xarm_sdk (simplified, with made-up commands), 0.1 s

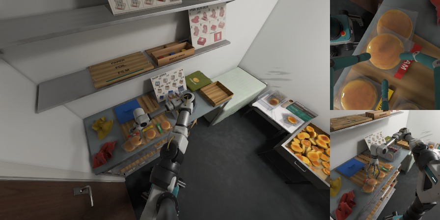R 378 -312 83, 10 29 -95, 79 -61 -10, 70, tips 0 -41 200, 36 21 200, -36 21 199. Base. Head -68 56. Camera 16 -77 1054, 20 -51 -83, -93 -37 0
arm.set_servo_cartesian([377.7, -312.5, 83.1, -174.3, -16.8, 50.9])
arm.set_gripper_position(338)
arm.move_thumb(0.0, -41.1, 199.8)
arm.move_index(35.6, 20.9, 199.6)
arm.move_middle(-35.7, 20.6, 199.5)
base.move(0.0, 0.0, 0.0)
head.move(-68.2, 56.3)

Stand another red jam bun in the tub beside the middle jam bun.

arm.set_servo_cartesian([381.9, -297.2, 78.8, -173.4, -17.5, 48.5])
arm.set_gripper_position(340)
arm.move_thumb(0.0, -41.3, 199.8)
arm.move_index(35.5, 21.1, 199.7)
arm.move_middle(-36.0, 21.0, 199.5)
base.move(0.1, 0.1, 0.0)
head.move(-68.1, 56.3)
